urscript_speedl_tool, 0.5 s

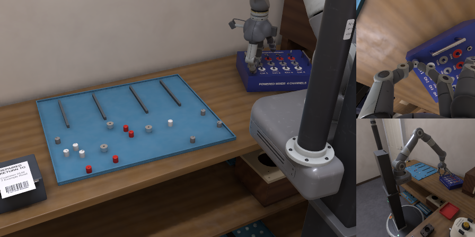R 277 643 1346, 3 100 4, 46 -5 89, 8, tips 0 -17 176, 30 122 159, 0 14 178, -30 125 157. Base. Camera 1549, 0 55 84, 100 0 0

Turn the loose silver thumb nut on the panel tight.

speedl(in_tool([0.002, 0.000, 0.005, -0.01, -0.09, 2.00]), a=5)
rq_move(241)
set_thumb([0.000, 0.000, 0.000])
set_index([0.000, 0.000, 0.000])
set_middle([0.000, 0.000, 0.000])
set_ring([0.000, 0.000, 0.000])
set_base([0.000, 0.000, 0.000])
